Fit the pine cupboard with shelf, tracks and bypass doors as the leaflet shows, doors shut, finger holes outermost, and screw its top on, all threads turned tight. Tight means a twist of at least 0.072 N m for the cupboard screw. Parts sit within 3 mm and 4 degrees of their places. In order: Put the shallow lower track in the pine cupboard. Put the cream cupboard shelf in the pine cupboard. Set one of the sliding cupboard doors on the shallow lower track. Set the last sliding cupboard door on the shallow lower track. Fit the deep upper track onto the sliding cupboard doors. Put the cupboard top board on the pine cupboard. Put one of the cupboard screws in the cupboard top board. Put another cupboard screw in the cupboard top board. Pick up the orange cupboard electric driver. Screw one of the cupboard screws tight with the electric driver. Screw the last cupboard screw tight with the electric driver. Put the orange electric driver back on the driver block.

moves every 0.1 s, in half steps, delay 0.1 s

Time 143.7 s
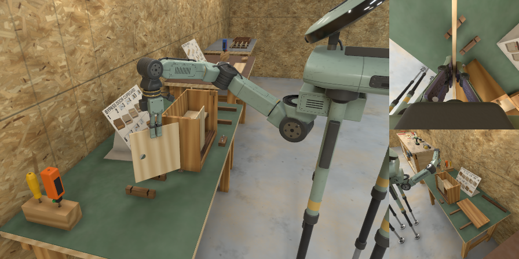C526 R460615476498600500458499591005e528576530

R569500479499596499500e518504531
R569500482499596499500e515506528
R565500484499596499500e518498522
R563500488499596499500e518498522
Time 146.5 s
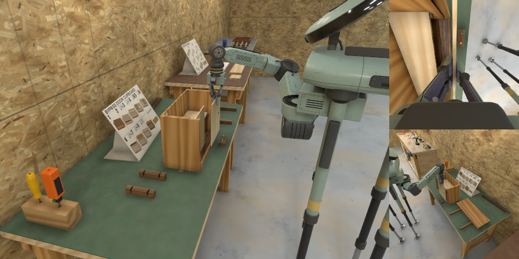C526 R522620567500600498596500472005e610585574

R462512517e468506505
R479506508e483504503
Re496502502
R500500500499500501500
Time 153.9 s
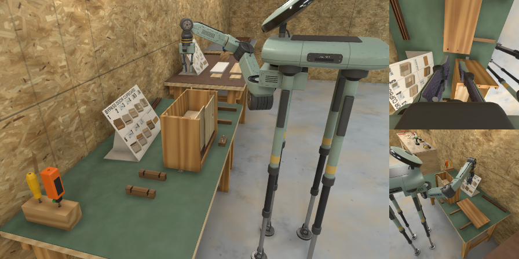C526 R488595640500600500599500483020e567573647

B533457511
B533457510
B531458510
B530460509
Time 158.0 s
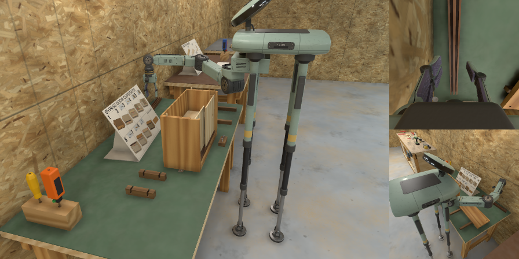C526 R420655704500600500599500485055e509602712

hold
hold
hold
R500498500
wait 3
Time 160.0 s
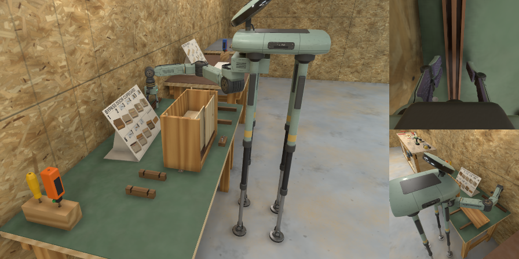C526 R420676704500600500599500485055e510613713

R500500500500500500500
hold
hold
hold
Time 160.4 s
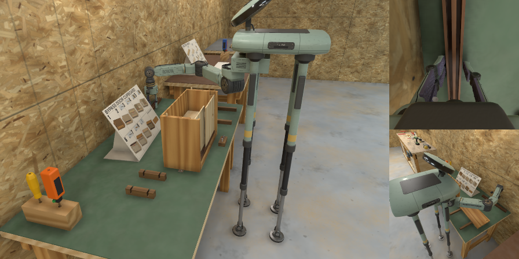C526 R420676704500600500599500485036e509613713

hold
hold
hold
hold
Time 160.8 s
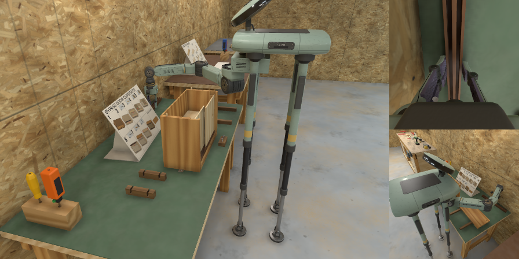C526 R420676704500600500599500485031e509613713

R500484500
R501464499501500501500
R504438501503502508500e520466508
R510418504506504517500e544456517
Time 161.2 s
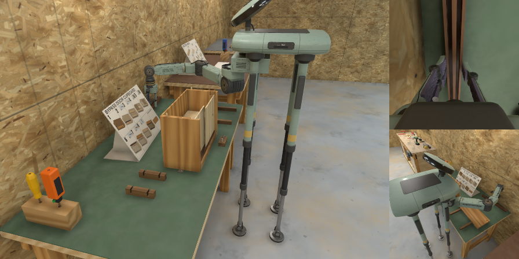C526 R420673704500600501599500485031e510611713

R522404509511508532500e582450530
R529400510516512545500e610454534
R536392511519514553500e623460530
R537388513520514557500e625468521
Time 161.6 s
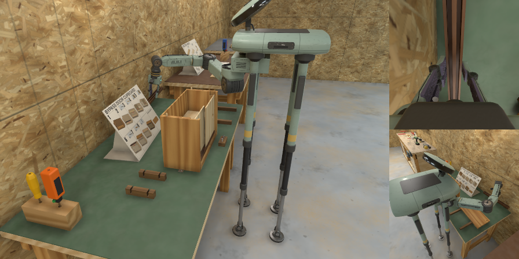C526 R424653706477597510595524480031e526601718

R536388511519514556500e619478513
R536386511520516557500e612486506
R536388511520514557500e599496499
R537386513520514557500e590508497
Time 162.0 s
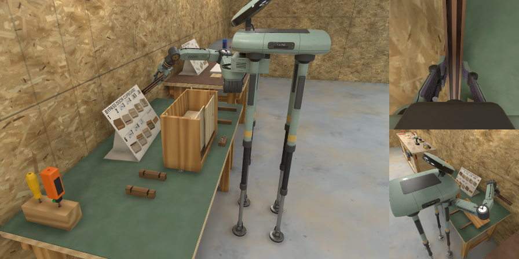C526 R432628708441576529573565477031e552595722

R536392511520514554500e572516496
R533398512520514552500
R527416509516510542500e527554506
R522432509512508534500e505578513
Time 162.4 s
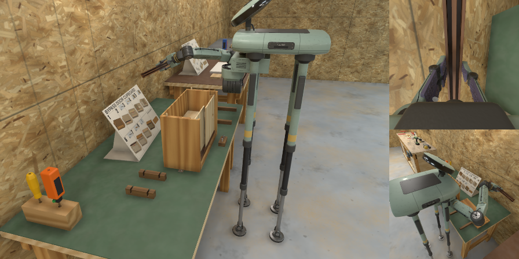C526 R440605710421541545538591484031e568598721

R514454508508508524500e488566510
R510470504506506517500e487542505
R504486501e494522503
Re499508501
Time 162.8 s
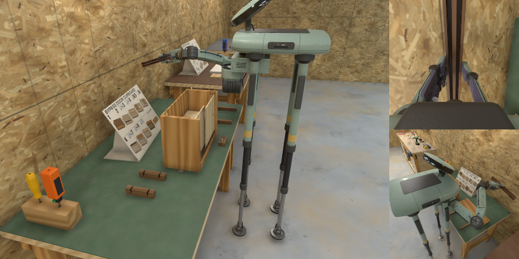C526 R444593712417522551519598489031e568611723

hold
hold
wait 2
B499501500
B497504501
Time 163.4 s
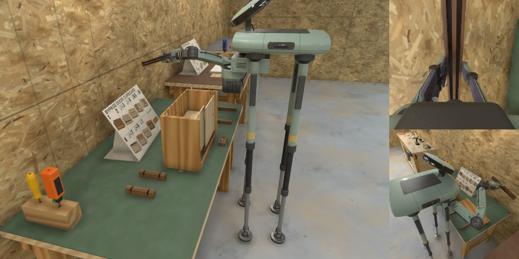C526 R444593712417521552518598489031e568612723

B493508503
B489513505
B486517507
B483521508
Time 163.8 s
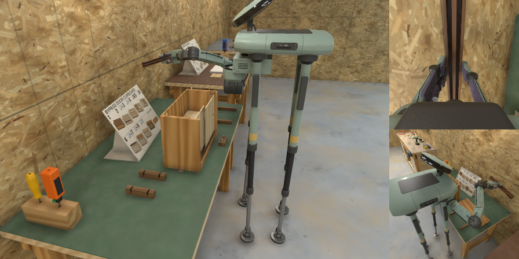C526 R445593707417521551518598489031e569612719

B479524509
B476528511
B474531512
B471534513
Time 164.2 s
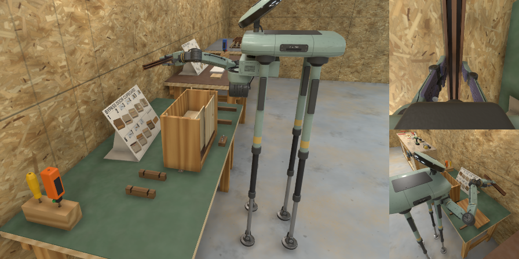C526 R449593687415521548519598490031e571612705

B469536514
B466539515
B465541515
B464542516
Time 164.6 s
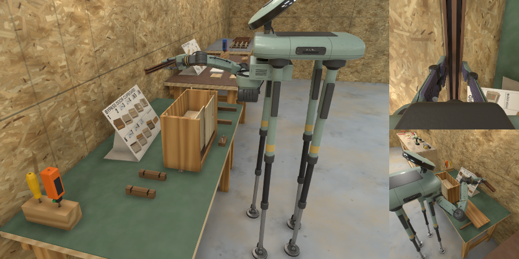C526 R455593661413521544519598491031e577612685

B463542516
B462543517
B462543517
B463543517
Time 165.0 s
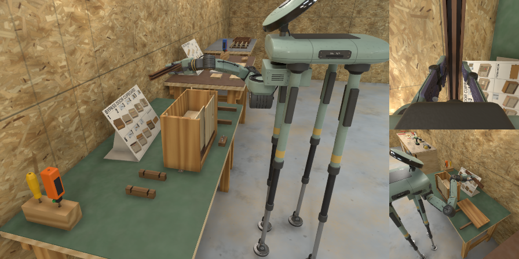C526 R464593631411521540519598492031e584612661

B464542516
B464542516
B466540515
B468537514
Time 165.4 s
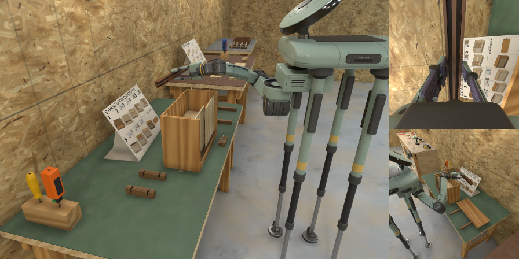C526 R474593601409521536520598493031e592612638

B470535513
B472532512
B474530512
B478526510
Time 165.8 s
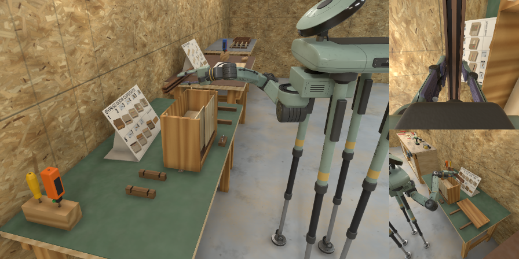C526 R482593581408521533520598493031e600612619

R499500501 B481523509
B484519507
B487515506
B491511504
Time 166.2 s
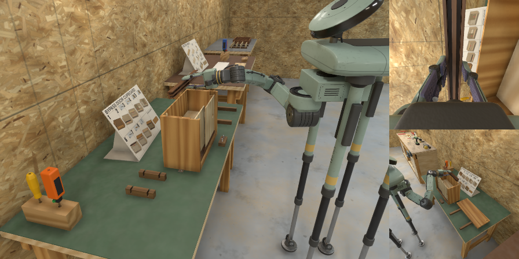C526 R489593564407521530520598494031e606612606

B495506503
hold
hold
R500502500
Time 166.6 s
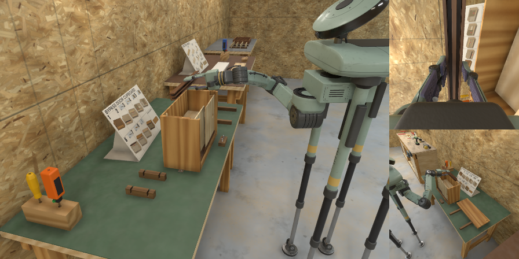C526 R491593560407521529520598494031e608612602

R501514499e490528499
R503528494
R503546491500498500500e486574498
R504556493e483596492
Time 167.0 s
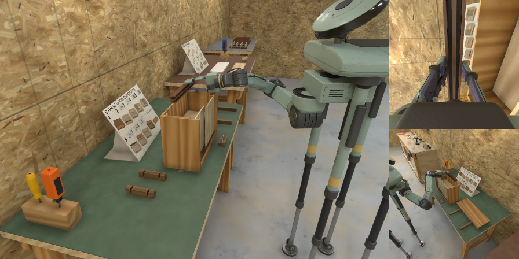C526 R491597560407521529520598494031e606617603

R504550493499498501500
R503532494
R503514497
hold
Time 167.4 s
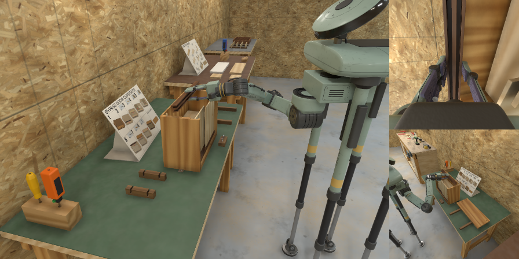C526 R492606558406521527520598494031e605632601

hold
hold
R500506500
R499516499
R499518499
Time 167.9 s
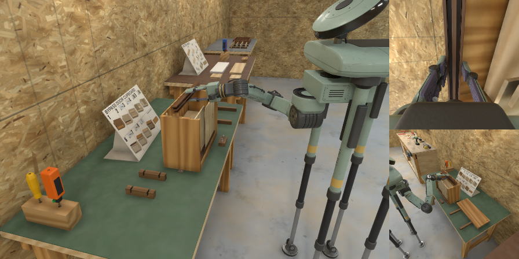C526 R492608558406521528520598494031e605633601

R500516500500498500522
R500510500
hold
R500500500
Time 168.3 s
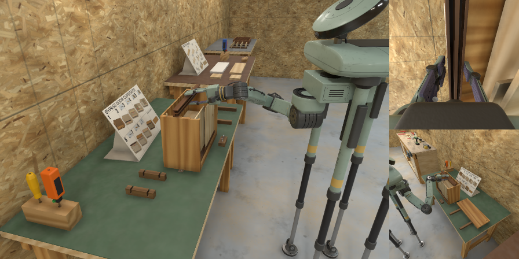C526 R492611558406521527520598494043e606636601

hold
hold
R500500500500500497500
R499500501498500490500e496474504
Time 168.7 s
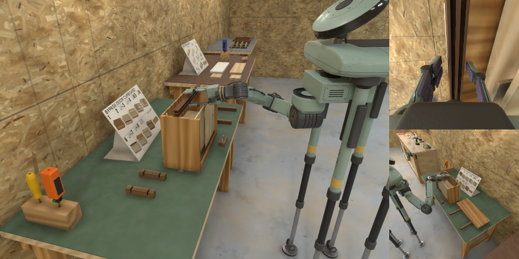C526 R492611558406521527520598494054e606636601

R499500501495500482500
R496500502492500468500
R496502502488500454500e458418501
R497500500484500441500
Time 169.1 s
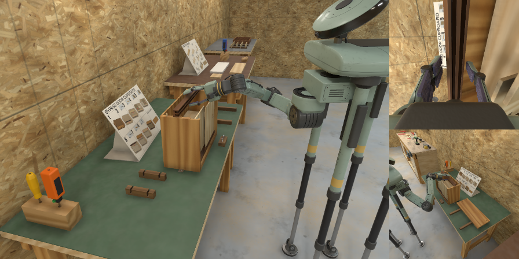C526 R491611559412539525538592490054e603628602

R497498500481500433500e434400485
R496496499479500431500
R496496499479500429500e425410466
R497498497480500427500e432394456
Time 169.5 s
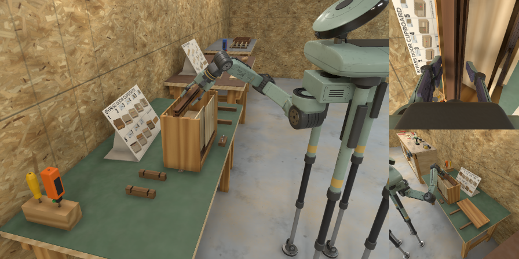C526 R490610559442580517577560478054e590608599

R499498499482500431500e444392448
R499496501482502443500e442424448
R497496503486502454500e443452452
R496500502490500466500e459466462
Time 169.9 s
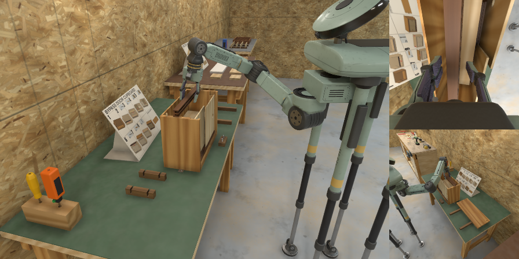C526 R490610559486599504595514473054e576588588

R499500501495500479460
Re490488488
R500500500500500497500
hold
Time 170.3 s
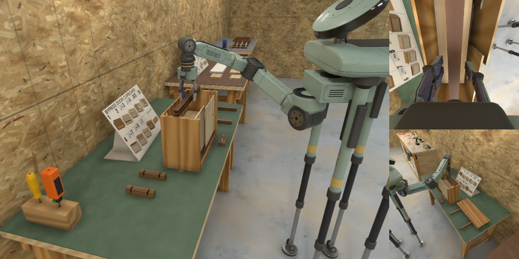C526 R489610559500600500596500473045e569583582

hold
hold
hold
hold
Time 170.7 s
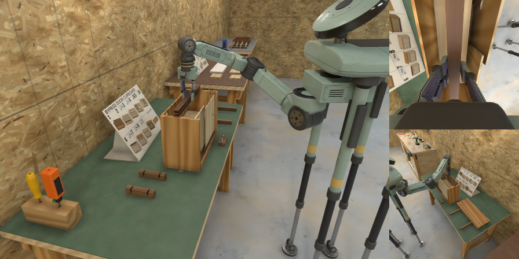C526 R489610559500600501596500473024e569583582

hold
hold
R500488500502500504500
R499480501502502510500
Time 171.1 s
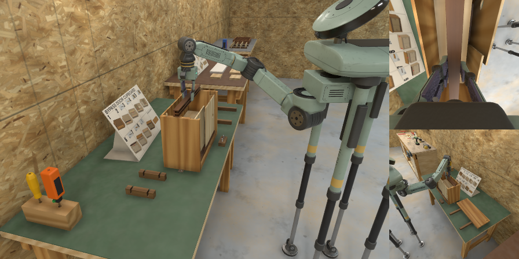C526 R489609559500600501596500473023e569583582

R496482502507502525500
R492492503513500542500
R490498505516500559500
R490498505519500567500e594526552
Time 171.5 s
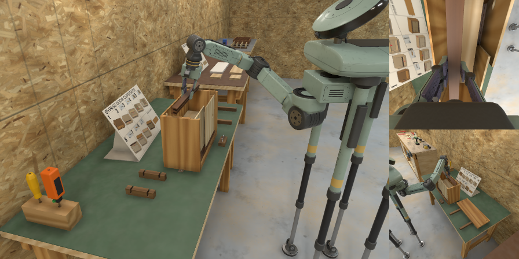C526 R488607560476597508593525473023e577582586

R493500502519500570500e597534549
R497502500519498570500
R503506500519498567500
R508510497518498566500e575572531
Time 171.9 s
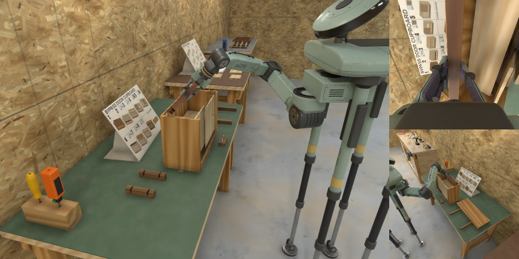C526 R487607560432570521567572481023e596590597

R511512494516498562500e559584525
R513510495515498555500e533622520
R508508497511500543500
R506508500510502531500e497616500
